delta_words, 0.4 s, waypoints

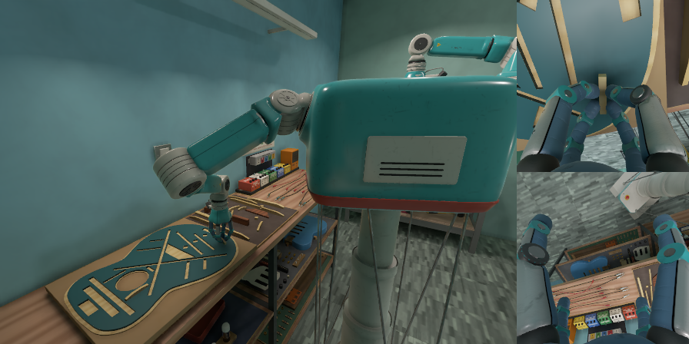R 592 21 959, 0 100 0, -99 0 14, 126, tips 0 -73 123, 72 0 123, 0 72 123, -72 0 123. L -146 486 790, 0 100 -1, 11 1 99, 12, tips 0 13 123, 13 0 123, 0 -13 123, -13 0 123. Base. Camera 556, 0 28 96, 100 2 0

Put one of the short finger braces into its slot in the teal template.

R right 0 tipaway 0 L left 30 near 80 cw 18 close 12t500497499i496500498m500504498r502500498 B501500500
